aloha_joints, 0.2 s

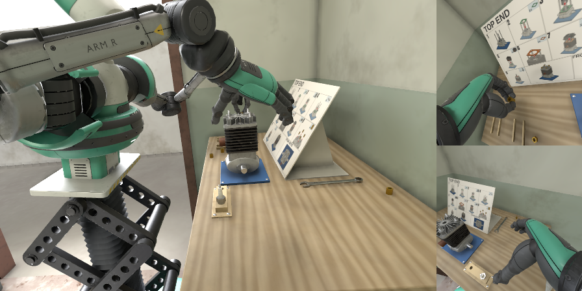R joints 88 92 -65 128 108 -53 39, 420 -206 251, -8 57 -82, 99 15 0, 96, tips 15 -17 120, 21 111 121, 4 111 122, -13 112 119, -28 109 99. L joints 29 62 -8 132 43 -105 62, 441 321 159, 0 0 -100, -87 -49 0, 4, tips 15 -38 124, 24 -57 125, 6 -57 125, -10 -43 56, -22 -42 51. Torso joints 249. Base. Camera 374 -680 347, -4 95 -30, 100 1 -9
[0.514, 1.088, -0.146, 2.310, 0.756, -1.835, 1.087, 0.04, 0.015, -0.038, 0.124, 0.024, -0.057, 0.125, 0.006, -0.057, 0.125, -0.010, -0.043, 0.056, -0.022, -0.042, 0.051, 1.527, 1.609, -1.130, 2.239, 1.885, -0.932, 0.683, 1.00, 0.015, -0.017, 0.120, 0.021, 0.111, 0.121, 0.004, 0.111, 0.122, -0.013, 0.112, 0.119, -0.028, 0.109, 0.099, 0.249, 0.000, 0.000, 0.000]

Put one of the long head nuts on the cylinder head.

[0.763, 1.009, -0.347, 2.292, 0.737, -2.000, 1.211, 0.00, 0.015, -0.044, 0.122, 0.023, -0.053, 0.124, 0.006, -0.054, 0.124, -0.011, -0.043, 0.056, -0.022, -0.042, 0.051, 1.525, 1.610, -1.133, 2.240, 1.884, -0.928, 0.682, 1.00, 0.015, -0.017, 0.120, 0.021, 0.111, 0.121, 0.004, 0.111, 0.123, -0.013, 0.112, 0.119, -0.028, 0.110, 0.099, 0.250, 0.000, 0.000, 0.000]
